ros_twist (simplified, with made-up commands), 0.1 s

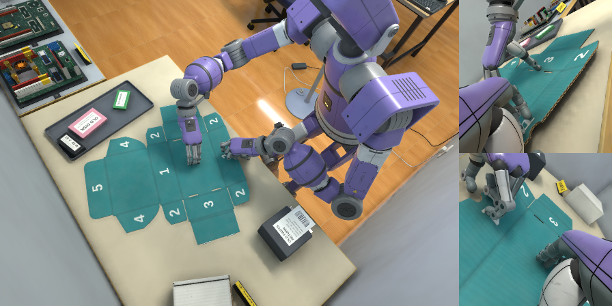R 509 -56 15, 11 3 -99, 3 100 3, 96, tips 15 -12 123, 21 106 124, 5 105 126, -13 107 122. L 373 15 9, 16 -9 -98, -86 48 -18, 27, tips 14 -18 106, 16 -77 107, 6 -44 74, -10 -40 66. Base. Camera 667 467 960, -26 -42 -87, -93 35 10

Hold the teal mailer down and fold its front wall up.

right_twist: {linear: {x: 0.000, y: 0.000, z: 0.000}, angular: {x: 0.00, y: 0.00, z: 0.00}}
right_gripper: {position: 0.086}
right_thumb: {thumb_x: 0.000, thumb_y: 0.000, thumb_z: 0.000}
right_index: {index_x: 0.000, index_y: 0.000, index_z: 0.000}
right_middle: {middle_x: -0.003, middle_y: 0.011, middle_z: -0.010}
right_ring: {ring_x: 0.000, ring_y: 0.000, ring_z: 0.000}
left_twist: {linear: {x: 0.064, y: 0.003, z: -0.001}, angular: {x: 0.00, y: 0.00, z: 0.00}}
left_gripper: {position: 0.029}
left_thumb: {thumb_x: 0.000, thumb_y: 0.000, thumb_z: 0.000}
left_index: {index_x: 0.000, index_y: 0.000, index_z: 0.000}
left_middle: {middle_x: 0.000, middle_y: 0.000, middle_z: 0.000}
left_ring: {ring_x: 0.000, ring_y: 0.000, ring_z: 0.000}
cmd_vel: {linear: {x: 0.000, y: 0.000}, angular: {z: 0.00}}
